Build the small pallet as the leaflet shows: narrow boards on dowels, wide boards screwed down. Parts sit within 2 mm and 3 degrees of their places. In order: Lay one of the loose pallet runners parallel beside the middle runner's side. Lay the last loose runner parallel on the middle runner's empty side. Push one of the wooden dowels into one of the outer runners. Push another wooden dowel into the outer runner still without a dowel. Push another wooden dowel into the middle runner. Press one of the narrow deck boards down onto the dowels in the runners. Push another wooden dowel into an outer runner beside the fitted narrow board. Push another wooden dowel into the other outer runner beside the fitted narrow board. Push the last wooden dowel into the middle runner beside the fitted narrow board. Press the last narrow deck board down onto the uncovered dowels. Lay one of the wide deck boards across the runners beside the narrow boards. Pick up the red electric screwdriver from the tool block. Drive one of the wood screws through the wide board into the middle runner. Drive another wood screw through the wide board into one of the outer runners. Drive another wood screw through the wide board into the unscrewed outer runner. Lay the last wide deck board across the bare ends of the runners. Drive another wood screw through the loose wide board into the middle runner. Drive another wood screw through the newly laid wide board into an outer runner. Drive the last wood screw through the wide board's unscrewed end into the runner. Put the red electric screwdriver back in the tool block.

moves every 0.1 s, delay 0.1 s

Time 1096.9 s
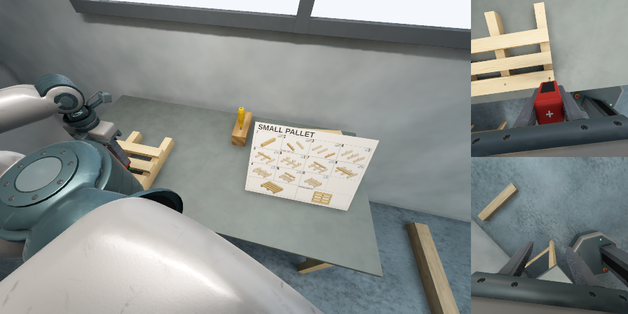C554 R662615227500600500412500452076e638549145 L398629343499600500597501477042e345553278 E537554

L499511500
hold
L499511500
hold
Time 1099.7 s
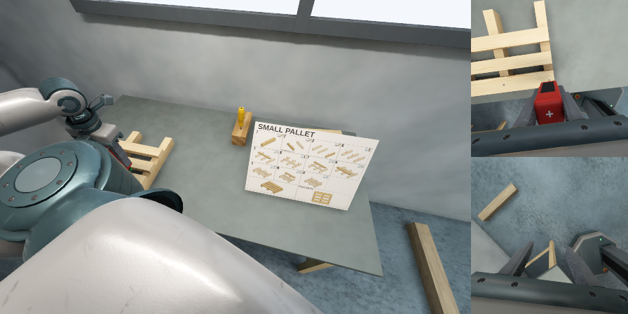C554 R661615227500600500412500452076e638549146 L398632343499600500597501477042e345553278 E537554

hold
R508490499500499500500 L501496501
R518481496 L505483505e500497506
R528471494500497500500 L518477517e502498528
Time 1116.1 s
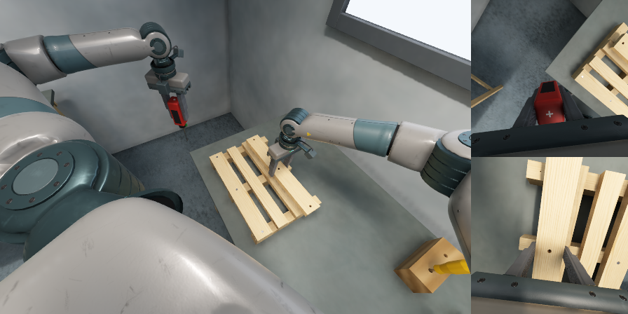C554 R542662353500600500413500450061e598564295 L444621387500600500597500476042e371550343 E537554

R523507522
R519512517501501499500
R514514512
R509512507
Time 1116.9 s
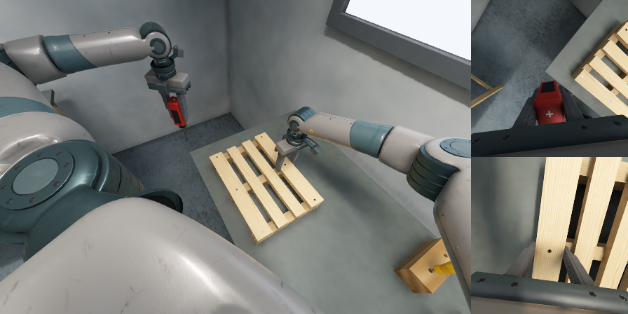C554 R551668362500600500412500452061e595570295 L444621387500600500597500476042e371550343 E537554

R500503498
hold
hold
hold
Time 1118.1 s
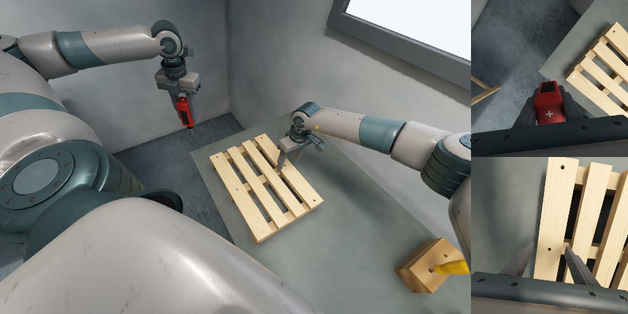C554 R553660359501600500412501452072e599565294 L455618383500600500597500476042e376549348 E537554

R540470448 L567481472
R542474445 L567481472e554489539
R543475443 L567482472
R543476443e549476454 L567482473
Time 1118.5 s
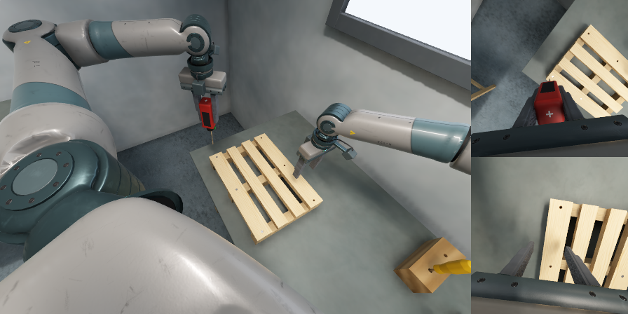C554 R566651344500600501412500452072e616556283 L476613375500600500597500476042e390547361 E537554

R544476443 L567481473
R544475443 L567481473
R543476443 L566481473
R543476443 L561483475
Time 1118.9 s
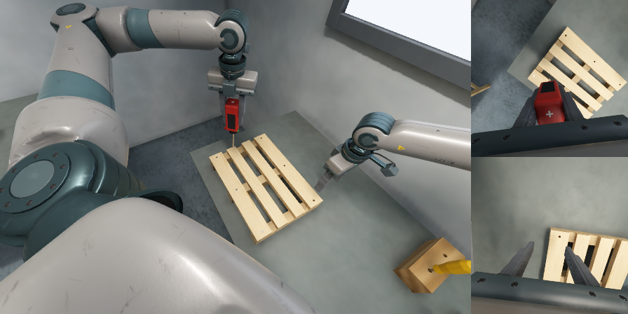C554 R580644326500600501412500452072e632549267 L498608367500600500597500476042e411543372 E537554

R543476443e535481440 L552485478e557489515
R543475443e532481437 L535489484e538492509
R543475443e529482433 Le522493504
R543476443e526485430
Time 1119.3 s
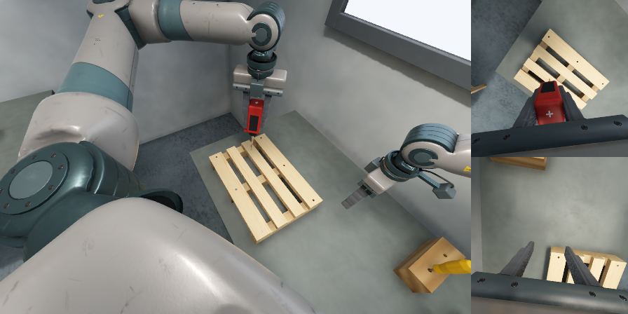C554 R593636308500600501412500452072e643543248 L513604361500600500597500476042e429540378 E537554

R543476444e521488430
R542476444e517488428
R543476445
R543476444
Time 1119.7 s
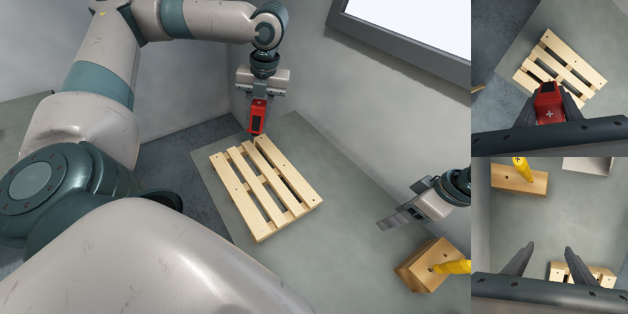C554 R606629293500600501412500452072e652538224 L514603361500600500597500476042e431539378 E537554

R543476444
R542476444
R542476444e496499425
R543476444e492501427
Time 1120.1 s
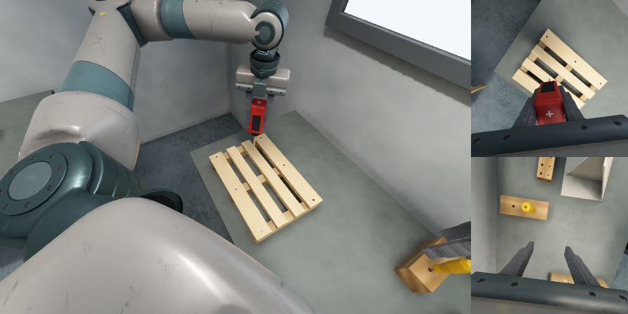C554 R621620273499600501412500452072e654536199 L514603361500600500597500476042e431539378 E537554

R543476445e489505428
R542476445e486509433
R542476445e483510436
R542476445
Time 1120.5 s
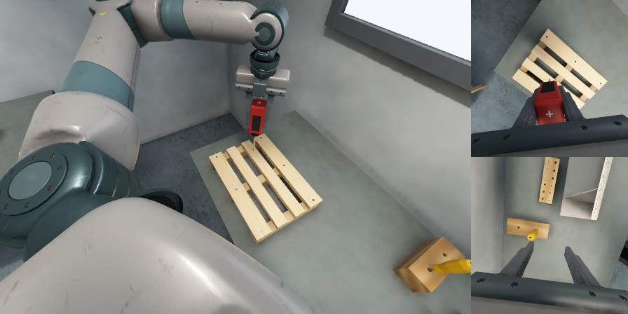C554 R636613256499600501412500452072e651538174 L514603361500600500597500476042e431539378 E537554

R542476445
R542476445
R542476445
R539477449
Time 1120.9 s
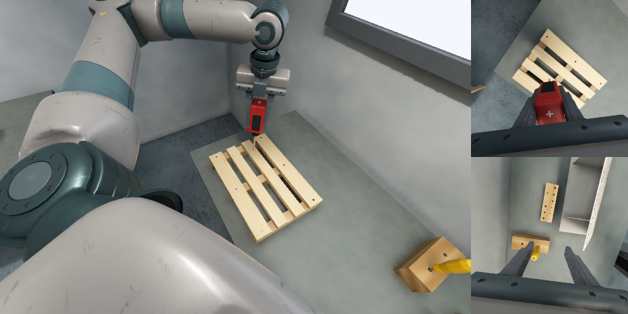C554 R648606240499600501412500452072e644542155 L514603361500600500597500476042e431539379 E537554

R534480456
R522486471
R512492485
L499499500
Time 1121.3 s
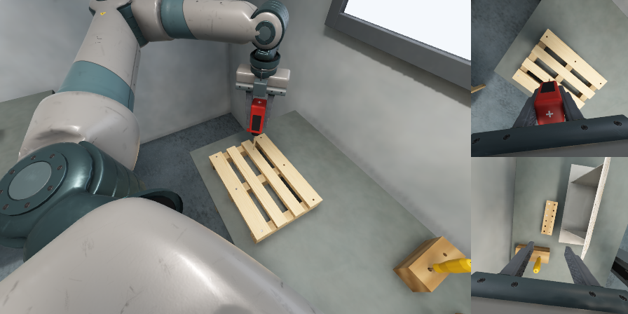C554 R660600225499600501413500452072e638547145 L514603361500600500597500476042e431539379 E537554

hold
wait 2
R498499499
hold
R497499500 L498498500
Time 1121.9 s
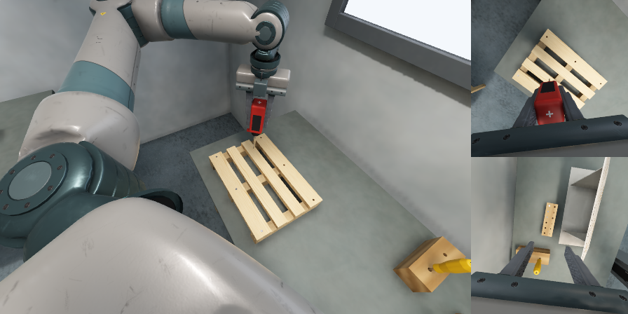C554 R661599225500600500412500452072e638547144 L514603361500600500597500476042e431539379 E537554

hold
hold
L498498499
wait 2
B500499498
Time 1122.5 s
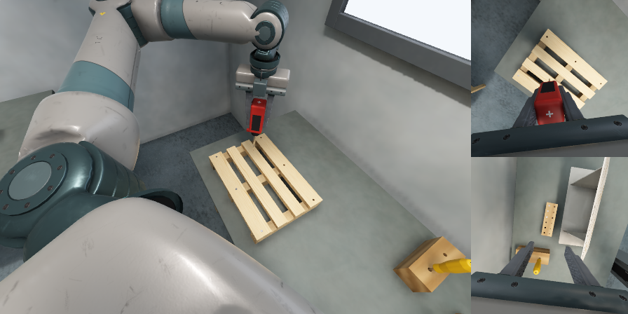C554 R660599225500600500412500452072e638547144 L514603361500600500597500476042e431539379 E537554

B500497490
B500494479
B499491468
B499488459
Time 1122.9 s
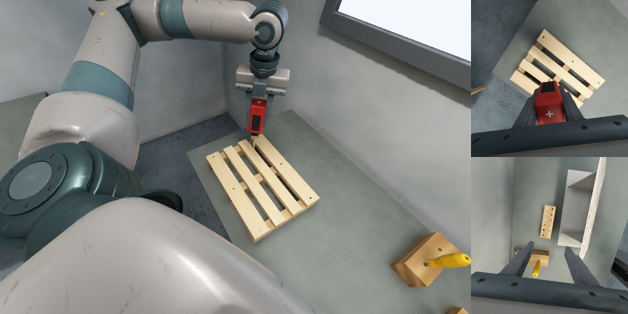C554 R660599225500600500412500452072e639547143 L514603361500600500597500476042e432539378 E537554

B499485449
B499483441
B498481434
R499499499 B498479429
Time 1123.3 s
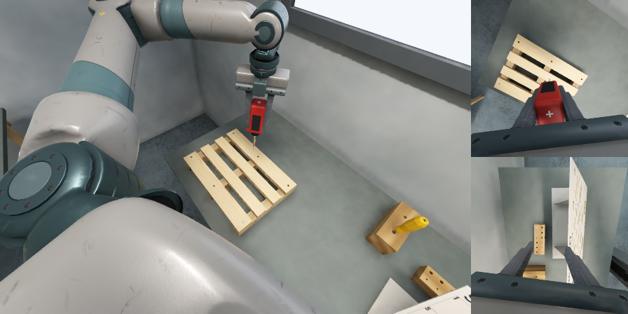C554 R660599225500600500412500452072e638547144 L514603361500600500597500476042e431539378 E537554

B497478424
B497478422
B497477421
B498477421
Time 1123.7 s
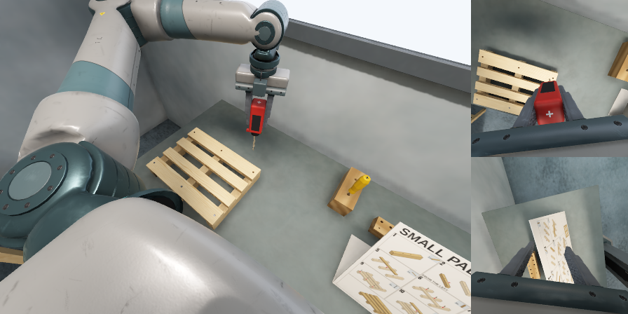C554 R660599225499600500412500452072e638547144 L514603361500600500597500476042e431539378 E537554

B498478423
B498480427
B498481433
B498483439
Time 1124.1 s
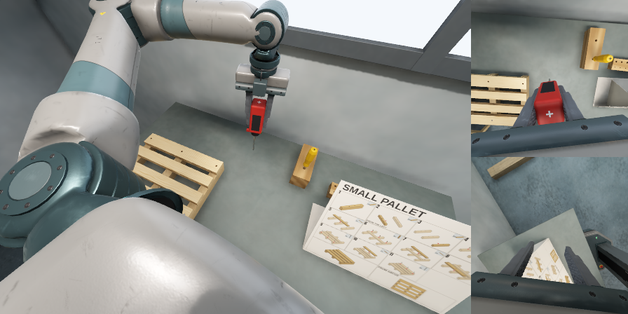C554 R660599225499600500412500452072e636547139 L514603361500600500597500476042e436539379 E537554

B498485447
B499487456
B500490466
B500493477
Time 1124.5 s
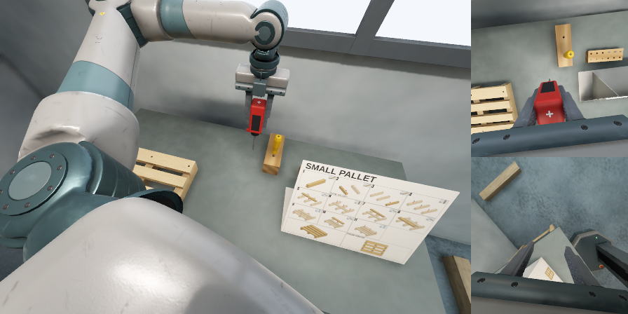C554 R660599225499600501412500452072e638547144 L514603361500600500597500476042e431539379 E537554

B500497488
hold
hold
hold
